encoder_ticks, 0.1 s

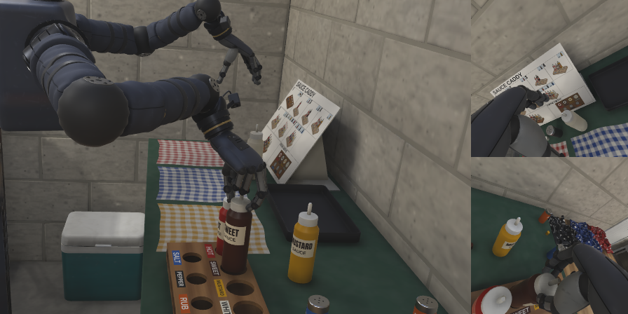R joints 43 87 -51 137 -134 93 -80, 396 -404 194, 0 0 -100, 64 -77 0, 30, tips 14 23 124, 24 66 125, 5 69 125, -10 43 56, -22 42 51. L joints 79 37 -59 106 54 -97 57, 578 143 318, 0 0 -100, -100 0 0, 96, tips 15 12 123, 21 -106 124, 4 -106 125, -13 -107 122, -28 -104 102. Torso joints 787. Base. Camera 33 -1267 605, 35 88 -33, 94 -34 9
2542,3041,1463,3607,528,3101,1138,30,14,23,124,24,66,125,5,69,125,-10,43,56,-22,42,51,2941,2465,1371,3255,2657,945,2693,96,15,12,123,21,-106,124,4,-106,125,-13,-107,122,-28,-104,102,787,0,0,2048

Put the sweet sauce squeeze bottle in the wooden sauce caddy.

2536,3041,1459,3608,521,3098,1143,15,17,53,114,22,54,121,5,54,119,-11,43,56,-21,41,52,2941,2466,1372,3256,2657,945,2694,96,15,12,123,21,-106,124,4,-106,125,-13,-107,122,-28,-104,102,787,0,0,2048
